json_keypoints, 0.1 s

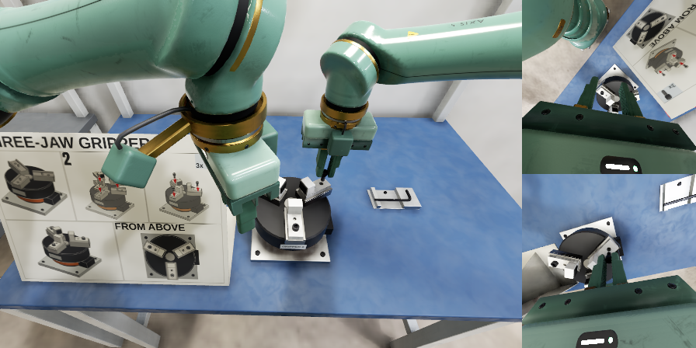R 475 -123 168, 0 0 -100, -5 -100 0, 11. L 320 32 259, 0 0 -100, 88 48 0, 39. Base. Camera 147 1 511, 68 1 -74, 1 -100 0
{"right": {"points": [475.5, -123.0, 288.3, 475.8, -107.5, 168.3, 474.2, -138.8, 168.3]}, "left": {"points": [320.0, 32.3, 379.1, 346.0, 46.4, 259.2, 294.5, 17.9, 259.1]}, "base": [0.0, 0.0, 0.000]}

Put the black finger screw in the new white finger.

{"right": {"points": [476.0, -123.0, 284.8, 476.0, -113.0, 164.8, 475.0, -133.3, 164.8]}}
